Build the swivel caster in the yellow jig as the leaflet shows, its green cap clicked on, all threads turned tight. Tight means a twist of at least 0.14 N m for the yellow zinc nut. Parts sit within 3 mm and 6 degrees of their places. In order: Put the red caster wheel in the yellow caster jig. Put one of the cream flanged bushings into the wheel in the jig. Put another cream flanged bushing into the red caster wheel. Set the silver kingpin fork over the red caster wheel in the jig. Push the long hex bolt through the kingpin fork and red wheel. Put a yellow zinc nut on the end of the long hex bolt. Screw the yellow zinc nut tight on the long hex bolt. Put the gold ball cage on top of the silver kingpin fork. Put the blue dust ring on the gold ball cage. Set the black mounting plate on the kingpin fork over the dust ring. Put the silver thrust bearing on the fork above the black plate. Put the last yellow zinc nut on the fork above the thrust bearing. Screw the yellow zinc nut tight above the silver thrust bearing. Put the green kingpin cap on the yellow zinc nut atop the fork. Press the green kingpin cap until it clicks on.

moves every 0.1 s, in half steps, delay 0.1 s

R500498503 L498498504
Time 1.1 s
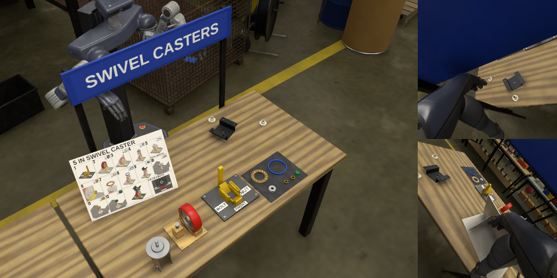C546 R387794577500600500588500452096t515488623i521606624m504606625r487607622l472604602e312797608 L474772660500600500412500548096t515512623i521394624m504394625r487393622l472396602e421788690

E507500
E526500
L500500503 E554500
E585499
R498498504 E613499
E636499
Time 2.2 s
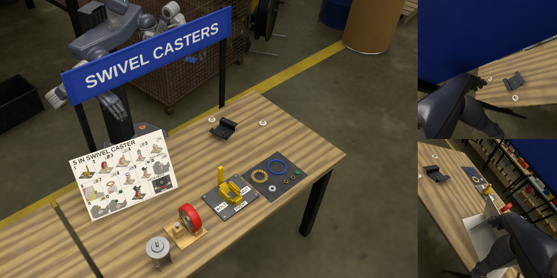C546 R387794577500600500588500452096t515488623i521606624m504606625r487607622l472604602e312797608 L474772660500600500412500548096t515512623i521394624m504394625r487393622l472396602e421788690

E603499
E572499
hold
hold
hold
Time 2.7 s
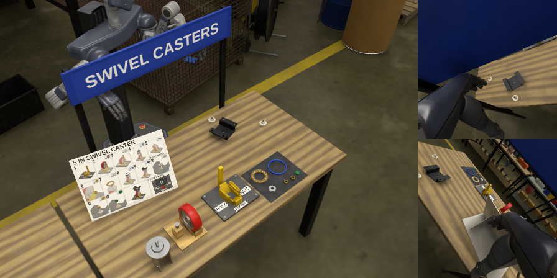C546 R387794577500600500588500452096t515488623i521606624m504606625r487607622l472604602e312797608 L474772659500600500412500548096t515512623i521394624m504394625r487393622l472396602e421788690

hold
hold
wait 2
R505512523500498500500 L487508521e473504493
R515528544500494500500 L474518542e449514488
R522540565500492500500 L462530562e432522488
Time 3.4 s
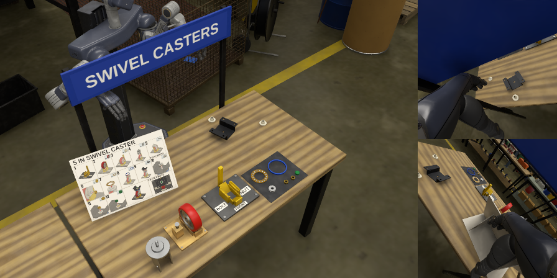C546 R388796580500600500588500453096t515488623i521606624m504606625r487607622l472604602e312799608 L473773662500600500412500548096t515512623i521394624m504394625r487393622l472396602e416789689

R527550580500490500500 L455538574e424524490
R530556588500488500500 L452542583e422524495
R533558591500488500500 L449542585e419518500
R533558591500488500500 L448544587e415508507
R533558591500488500500 L449544585e423510510
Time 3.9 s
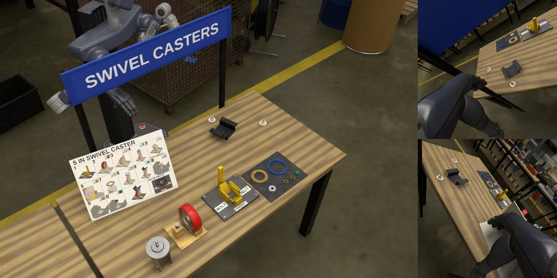C546 R396811602500600500593500463096t515488623i521606624m504606625r487607622l472604602e311809609 L460784683500600499412500548096t515512623i521394624m504394625r487393622l472396602e393795688

R531558590501488499500 L451542581e449522508
R531558590501488499500 L455538574e467522507
R533556585500488500500 L467528557
R528552578500490500500 L477518539
R520540561500492500500 L487508521
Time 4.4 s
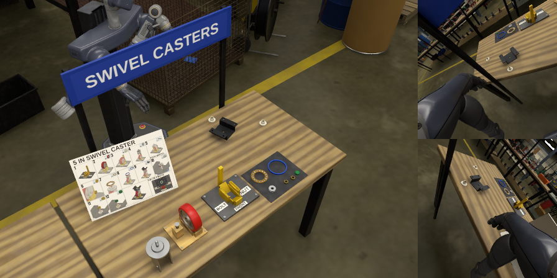C546 R405828626499600500596501474096t515488623i521606624m504606625r487607622l472604602e318815606 L449795701500600500412500548096t515512623i521394624m504394625r487393622l472396602e384799690

R513526543501494499500
R507512524
hold
L500500503
hold
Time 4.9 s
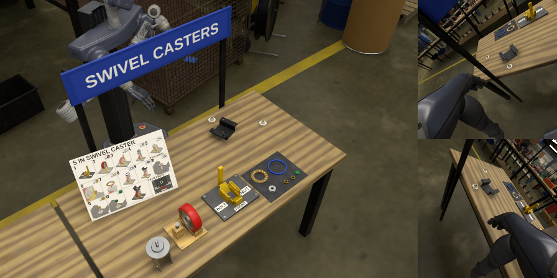C546 R408833634500600500597500477096t515488623i521606624m504606625r487607622l472604602e321816604 L448796703500600500412500548096t515512623i521394624m504394625r487393622l472396602e384800690

hold
hold
L499498504
R499498504 L498498507
Re496492501
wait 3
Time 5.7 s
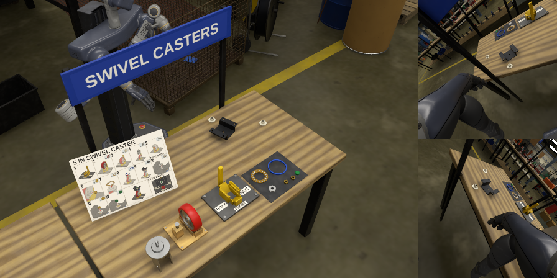C546 R408833634500600500597500477096t515488623i521606624m504606625r487607622l472604602e320815605 L448795703500600500412500548096t515512623i521394624m504394625r487393622l472396602e384799690

B501502499
B504508496
B508516492
B513525488
B517533484
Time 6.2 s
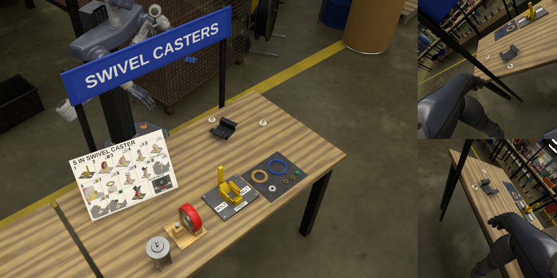C546 R411833637500600501597500474096t515488623i521606624m504606625r487607622l472604602e324814609 L453795705500600500413500550096t515512623i521394624m504394625r487393622l472396602e390799693

R504498504 L504500504 B521539480
B524545477
B527550475
B529554473
B531556471
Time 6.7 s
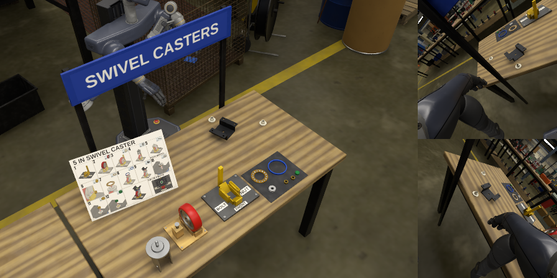C546 R426833647500600500594500467096t515488623i521606624m504606625r487607622l472604602e338815629 L473795712500600500418500557096t515512623i521394624m504394625r487393622l472396602e412799707

B532558470
B532559470
B532558470
B531556471
B528553473
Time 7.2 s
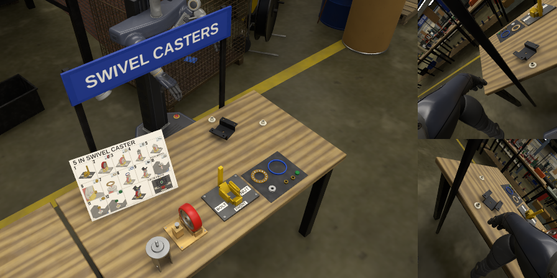C546 R448833659500600500590500456096t515488623i521606624m504606625r487607622l472604602e359815651 L503795718500600500425500566096t515512623i521394624m504394625r487393622l472396602e440799720

B526549475
B523544478
B520538481
B516531485
B512523488
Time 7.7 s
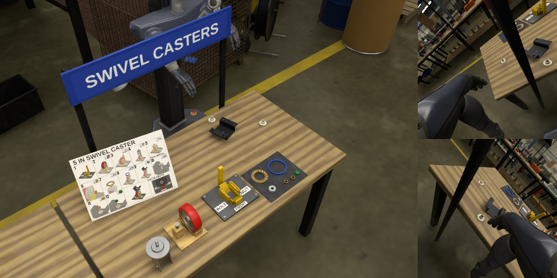C546 R466833667500600500586500449096t515488623i521606624m504606625r487607622l472604602e375815666 L525795721500600500431500572096t515512623i521394624m504394625r487393622l472396602e462799728

B508515492
L495498502 B504507496
B500504496
B499508491
B499516483
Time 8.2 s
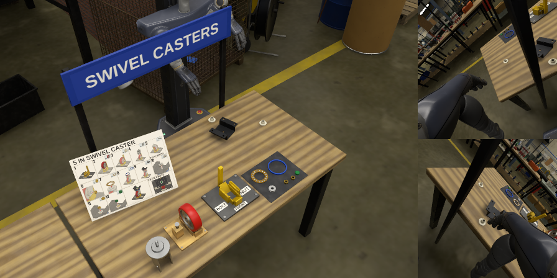C546 R469833668500600501584500446096t515488623i521606624m504606625r487607622l472604602e377815671 L530795721500600500433500574096t515512623i521394624m504394625r487393622l472396602e466799730

B499524475
B499531467
B499538460
B499544454
B499549448
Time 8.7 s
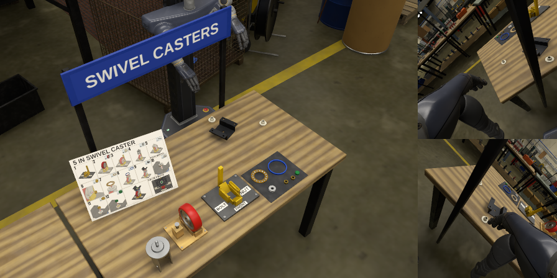C546 R469833681500600500576500435096t515488623i521606624m504606625r487607622l472604602e378814694 L536795724500600500444500583096t515512623i521394624m504394625r487393622l472396602e474799741

B499554442
B499559438
B499562434
B500565430
B500568428
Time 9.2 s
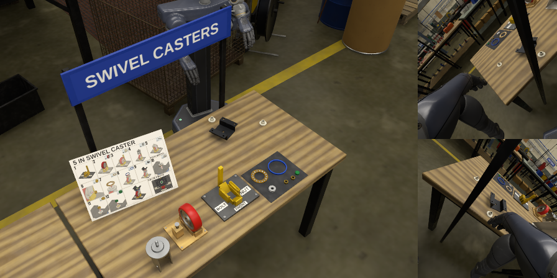C546 R472833699500600500560500420096t515488623i521606624m504606625r487607622l472604602e387815737 L547795727500600500463500593096t515512623i521394624m504394625r487393622l472396602e492799759

B500569426
B500570425
B500570425
B500569427
B500567428
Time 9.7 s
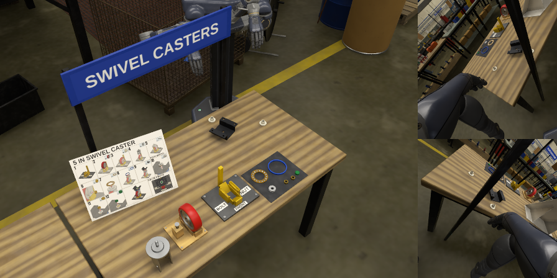C546 R482833724500600500532500405096t515488623i521606624m504606625r487607622l472604602e411815782 L562795727500600500494500600096t515512623i521394624m504394625r487393622l472396602e517799773

B499565430
B499562434
B499558438
B499554443
B499549448
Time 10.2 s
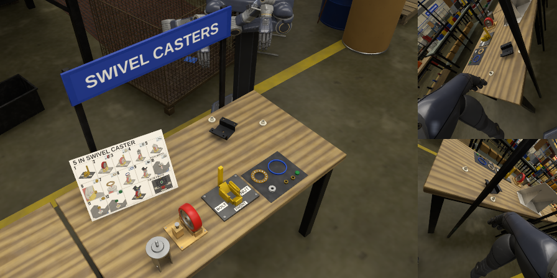C546 R495833739500600500510500400096t515488623i521606624m504606625r487607622l472604602e441815814 L573795723500600500517500599096t515512623i521394624m504394625r487393622l472396602e542799779

B499543454
B499536461
B499530468
B499523475
B499516483
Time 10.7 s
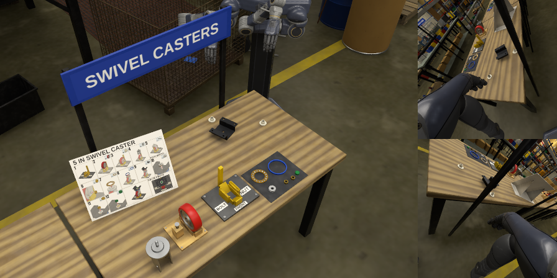C546 R505833747500600500494500400096t515488623i521606624m504606625r487607622l472604602e462815829 L580795719500600500532500595096t515512623i521394624m504394625r487393622l472396602e557799780

B499509491
hold
hold
hold
hold
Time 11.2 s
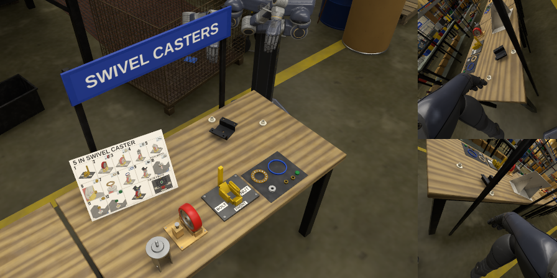C546 R506833748501600500492500400096t515488623i521606624m504606625r487607622l472604602e464815830 L581795719500600500534500594096t515512623i521394624m504394625r487393622l472396602e558799780

hold
hold
B500502499
B500505498
B500508496
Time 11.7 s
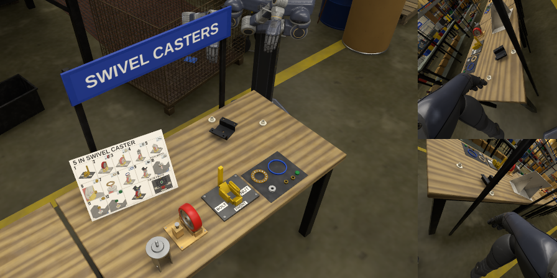C546 R506833748501600500491500400096t515488623i521606624m504606625r487607622l472604602e465815830 L581795719500600500534500594096t515512623i521394624m504394625r487393622l472396602e559799779

B499512494
B499516492
B499519490
B500523489
B499526487
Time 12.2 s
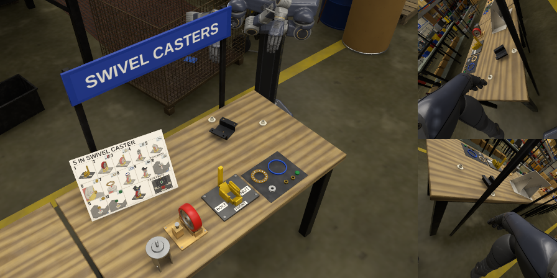C546 R513833748500600500489500401096t515488623i521606624m504606625r487607622l472604602e475815831 L587795717500600500537500593096t515512623i521394624m504394625r487393622l472396602e567799777

B499529485
B499532484
B499536482
B499539480
B499542479
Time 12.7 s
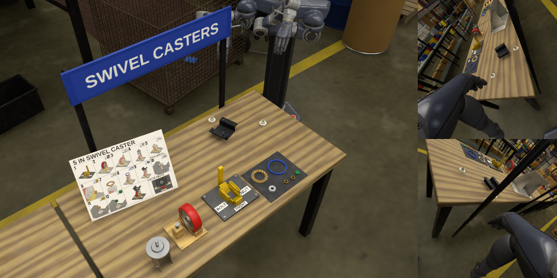C546 R526833747501600500482500402096t515488623i521606624m504606625r487607622l472604602e494815833 L598795711500600500543500590096t515512623i521394624m504394625r487393622l472396602e583799773

B499545478
B499548476
B499551475
B499553474
B499556472
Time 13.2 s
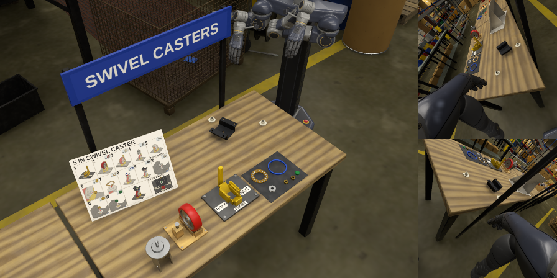C546 R546833744501600500473500404096t515488623i521606624m504606625r487607622l472604602e523815832 L614795702500600500551500586096t515512623i521394624m504394625r487393622l472396602e605799764

B499558471
B499560470
B499562469
B499564468
B500566467
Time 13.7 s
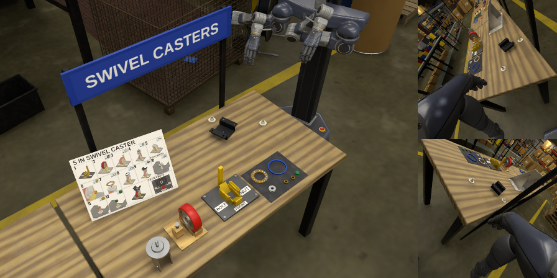C546 R570833738501600500462500407096t515488623i521606624m504606625r487607622l472604602e558815828 L633795688500600500561500580096t515512623i521394624m504394625r487393622l472396602e632799751

B500568466
B499569465
B499570465
B499571464
B499572464
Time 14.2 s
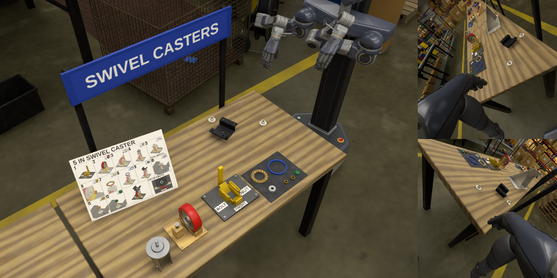C546 R597833728500600500450500413096t515488623i521606624m504606625r487607622l472604602e597815818 L652795669500600500571500571096t515512623i521394624m504394625r487393622l472396602e660799732

B499573464
B499574463
B500574463
B500575463
B499575463
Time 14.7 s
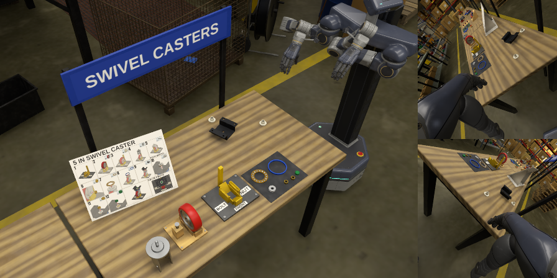C546 R626833710500600500437500422096t515488623i521606624m504606625r487607622l472604602e637815802 L671795644500600500581500559096t515512623i521394624m504394625r487393622l472396602e687799707

B499574462
B499574463
B499574463
B499573464
B500572464
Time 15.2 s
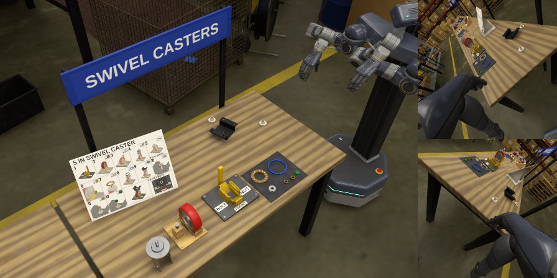C546 R648833693500600500428500431096t515488623i521606624m504606625r487607622l472604602e674815780 L685795622500600500588500548096t515512623i521394624m504394625r487393622l472396602e710799679

B500571464
B499570465
B499569466
B499567466
B499566467
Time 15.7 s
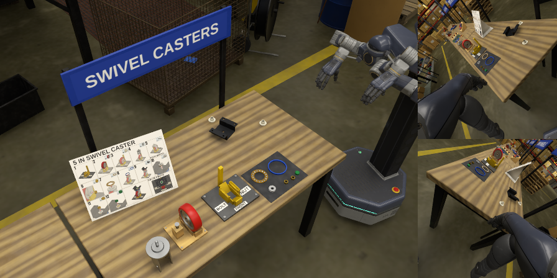C546 R668833672500600500419500442096t515488623i521606624m504606625r487607622l472604602e706815755 L695795597500600500594500535096t515512623i521394624m504394625r487393622l472396602e728799650

B499564468
B499562469
B499560470
B499558471
B499555472
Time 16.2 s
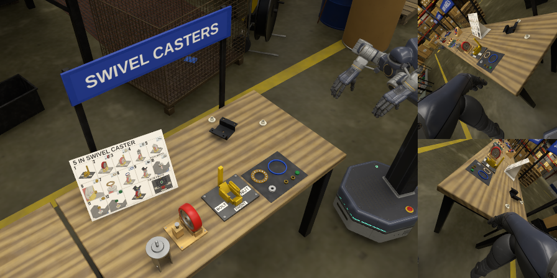C546 R684833651500600500412500452096t515488623i521606624m504606625r487607622l472604602e731815729 L701795573500600500597500524096t515512623i521394624m504394625r487393622l472396602e740799623

B499553474
B499551475
B499548476
B499544477
B499541479
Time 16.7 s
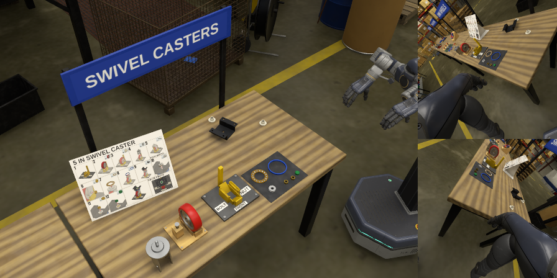C546 R695833633500600500408500461096t515488623i521606624m504606625r487607622l472604602e749815707 L704795553500600500599500514096t515512623i521394624m504394625r487393622l472396602e747799600

B499539481
B499536482
B499533484
B500529486
B500526487
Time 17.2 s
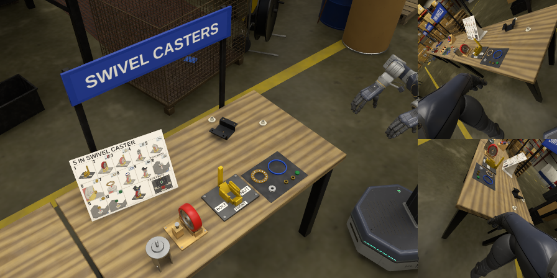C546 R701833619500600500406500467096t515488623i521606624m504606625r487607622l472604602e760815690 L705795539500600500600500507096t515512623i521394624m504394625r487393622l472396602e751799583

B499522488
B499519490
B499515493
B499512495
B500508496
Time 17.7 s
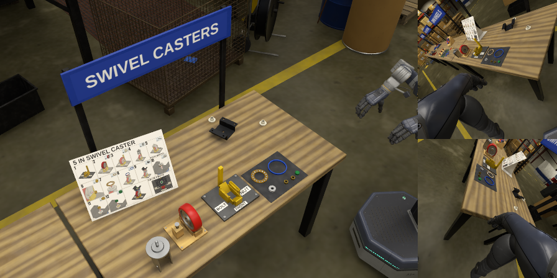C546 R704833612500600500404500471096t515488623i521606624m504606625r487607622l472604602e765815681 L705795532500600500600500503096t515512623i521394624m504394625r487393622l472396602e753799575

B500505497
hold
B502503498
B505507496
B508512493
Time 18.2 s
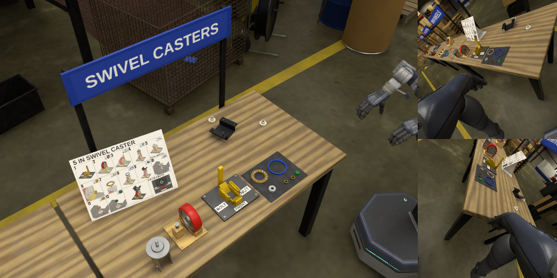C546 R705833611500600499404500472096t515488623i521606624m504606625r487607622l472604602e766815678 L704795531500600499600500502096t515512623i521394624m504394625r487393622l472396602e752799572

B511516490
B513520487
B516524485
B518528483
B521531481
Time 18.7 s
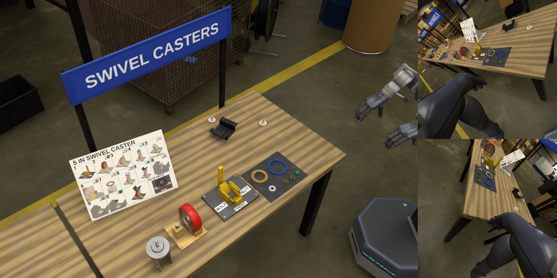C546 R700833602500600500403500477096t515488623i521606624m504606625r487607622l472604602e764815667 L695795522500600500600500497096t515512623i521394624m504394625r487393622l472396602e745799562

B523534478
B526538476
B528542474
B530544472
B532547471
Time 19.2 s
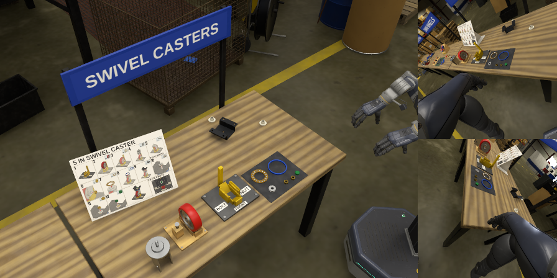C546 R691833590500600499401500485096t515488623i521606624m504606625r487607622l472604602e760815648 L680795511500600500599500488096t515512623i521394624m504394625r487393622l472396602e732799545

B534549469
B536551467
B537553466
B538556465
B539557464
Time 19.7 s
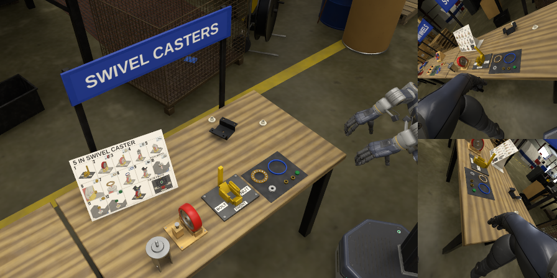C546 R676833574500600499400500498096t515488623i521606624m504606625r487607622l472604602e752815622 L655795497500600500597500476096t515512623i521394624m504394625r487393622l472396602e711799524

B540558464
B541559463
B541559462
B542559462
B542560462
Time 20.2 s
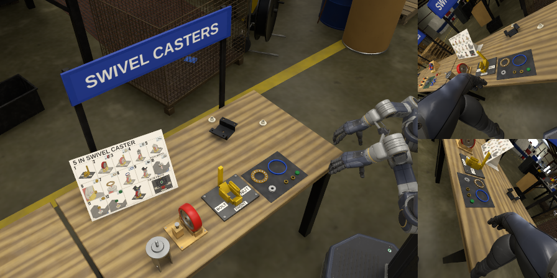C546 R658833558500600500401500512096t515488623i521606624m504606625r487607622l472604602e739815594 L625795485500600500593500462096t515512623i521394624m504394625r487393622l472396602e684799503

B541560462
B541559463
B541558463
B540557464
B538556465
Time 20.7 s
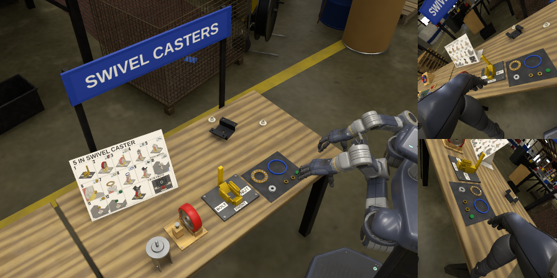C546 R636833545500600500404500527096t515488623i521606624m504606625r487607622l472604602e723815568 L594795477500600500586500449096t515512623i521394624m504394625r487393622l472396602e654799486

B537555466
B536553466
B535550468
B533547470
B531545472
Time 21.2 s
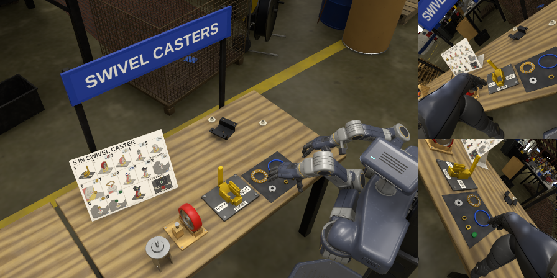C546 R616833535500600500408500539096t515488623i521606624m504606625r487607622l472604602e705815548 L565795473500600500579500438096t515512623i521394624m504394625r487393622l472396602e627799475

B529543473
B527540475
B524536477
B522532479
B519529482
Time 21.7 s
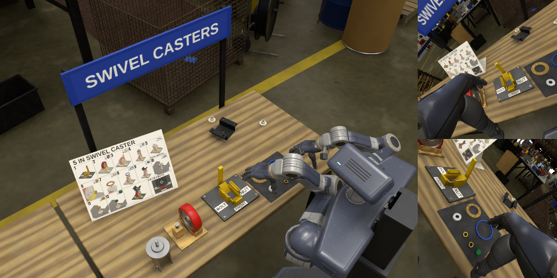C546 R598833530500600500413500548096t515488623i521606624m504606625r487607622l472604602e690815535 L541795474500600500572500430096t515512623i521394624m504394625r487393622l472396602e606799470

B517525484
B514522487
B511518489
B509513492
B506509494
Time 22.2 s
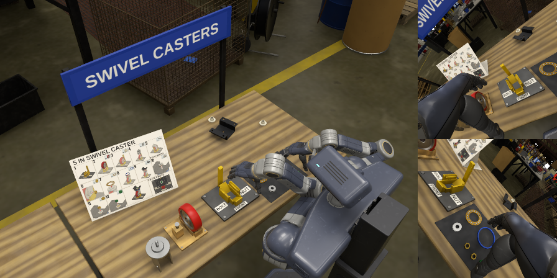C546 R590833528500600500415500553096t515488623i521606624m504606625r487607622l472604602e682815528 L530795475500600500568500427096t515512623i521394624m504394625r487393622l472396602e595799467

B503505497
hold
hold
hold
hold
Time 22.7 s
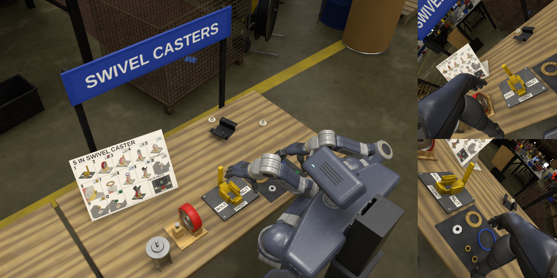C546 R590833528500600500415500553096t515488623i521606624m504606625r487607622l472604602e681815528 L530795475500600500568500427096t515512623i521394624m504394625r487393622l472396602e594799467

hold
E495502
E477505
E449510
E416516
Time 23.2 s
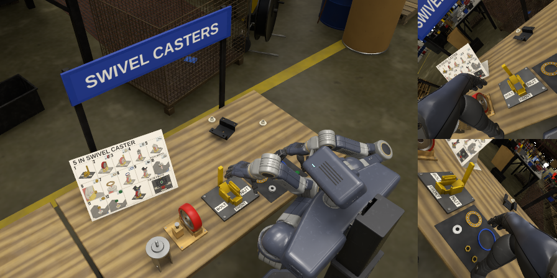C546 R589833528500600500415500553096t515488623i521606624m504606625r487607622l472604602e681815528 L529795475500600500568500427096t515512623i521394624m504394625r487393622l472396602e593799467

E387522
E365527
E351530
E348530
E354529
